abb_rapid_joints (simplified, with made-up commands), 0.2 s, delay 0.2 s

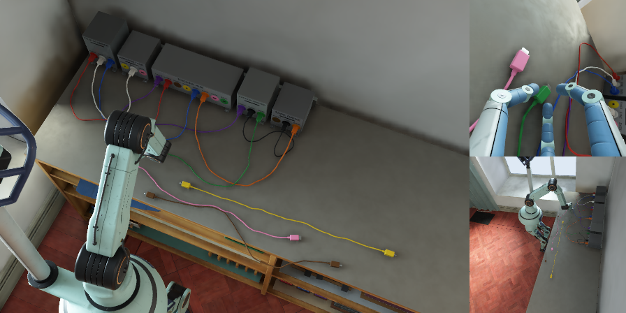R joints -6 42 118 -82 -43 77, 445 224 848, 18 71 -68, 92 12 37, 33, tips 0 -25 147, 21 12 147, -21 12 147. Torso joints 286. Base. Camera -206 -454 2512, 41 15 -90, 36 -93 0
MoveAbsJ [-6.0,42.3,117.5,-82.1,-43.4,77.3], v10, fine, tool0;
g_MoveTo 33.1;
Set_thumb [0.0,-24.9,146.9];
Set_index [20.8,12.2,146.6];
Set_middle [-21.5,12.1,146.7];
Set_torso [285.7];
Set_base [0.0,0.0,0.0];

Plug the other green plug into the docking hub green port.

MoveAbsJ [-6.1,43.7,116.9,-81.0,-43.5,76.0], v30, fine, tool0;
g_MoveTo 33.3;
Set_index [20.9,12.4,146.6];
Set_middle [-21.7,12.6,146.8];
Set_base [0.1,0.0,0.0];
